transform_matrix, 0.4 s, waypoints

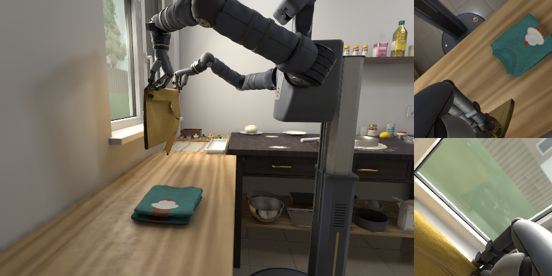R 604 -280 1246, 33 -18 -93, 94 0 34, 0, tips 15 39 125, 22 52 126, 5 49 125, -12 47 122, -27 49 109. L 602 108 1247, 62 0 -79, 79 0 62, 0, tips 15 -40 125, 22 -52 126, 2 -50 125, -13 -47 122, -28 -49 109. Base. Camera 275 966 1206, 13 -98 -17, -99 -14 0
right matrix: 0.057 0.941 0.333 0.604 0.985 0.002 -0.175 -0.280 -0.166 0.338 -0.926 1.246; gripper: 0.000; thumb: 0.015 0.039 0.125; index: 0.022 0.052 0.126; middle: 0.005 0.049 0.125; ring: -0.012 0.047 0.122; little: -0.027 0.049 0.109
left matrix: -0.002 0.787 0.617 0.602 1.000 0.001 0.002 0.108 0.001 0.617 -0.787 1.247; gripper: 0.000; thumb: 0.015 -0.040 0.125; index: 0.022 -0.052 0.126; middle: 0.002 -0.050 0.125; ring: -0.013 -0.047 0.122; little: -0.028 -0.049 0.109
base: 0.000 0.000 0.000

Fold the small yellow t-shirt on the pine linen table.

right matrix: 0.057 0.941 0.333 0.606 0.985 0.002 -0.175 -0.280 -0.165 0.338 -0.927 1.247; thumb: 0.020 0.079 0.103; index: 0.018 0.029 0.115; middle: 0.005 0.040 0.119; little: -0.027 0.050 0.109
left matrix: -0.005 0.787 0.617 0.604 1.000 0.004 0.004 0.108 0.001 0.617 -0.787 1.247; thumb: 0.020 -0.079 0.103; index: 0.019 -0.028 0.115; middle: 0.005 -0.040 0.119; ring: -0.012 -0.048 0.122
base: 0.000 0.000 -0.001
